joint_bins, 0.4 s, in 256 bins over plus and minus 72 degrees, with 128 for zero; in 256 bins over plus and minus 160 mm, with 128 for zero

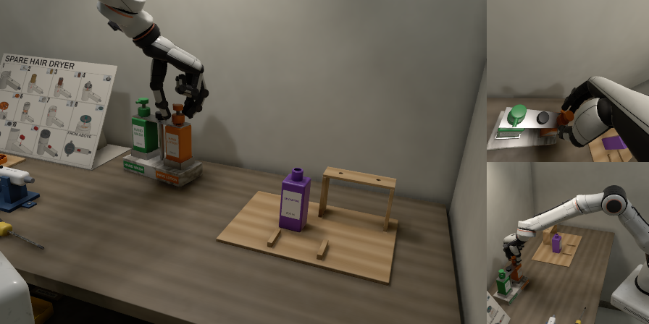R joints -32 34 86 -54 46 60, 710 316 1008, 0 -1 -100, 98 -21 0, 37, tips 20 37 177, 33 95 178, 8 95 178, -14 59 83, -31 57 76. Torso joints 583. Base. Camera 61 -552 1306, 67 65 -37, 71 -71 4

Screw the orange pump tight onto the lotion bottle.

137 124 135 173 98 65 73 129 128 128 128 128 128 129 128 128 129 128 134 128 127 133 128 128 128 128
